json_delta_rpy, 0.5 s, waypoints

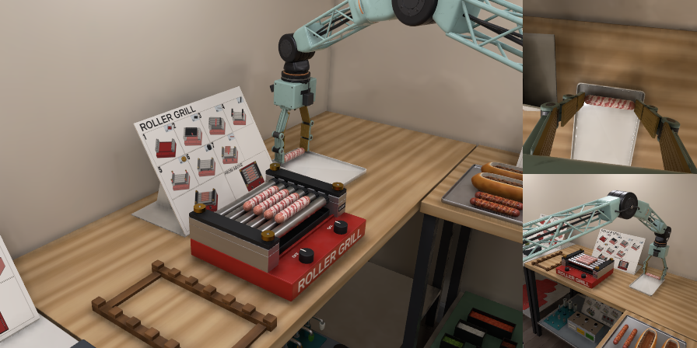R 1053 -295 36, 0 0 -100, -6 -100 0, 123. Base. Camera 195 1043 688, 54 -73 -42, -80 -60 1

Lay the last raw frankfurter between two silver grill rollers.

{"arm": {"position": {"x": -3.8, "y": 11.7, "z": 92.7}, "grip": 0.68}, "base": {"forward": -0.1, "left": 0.0, "turn_left": 0.0}}
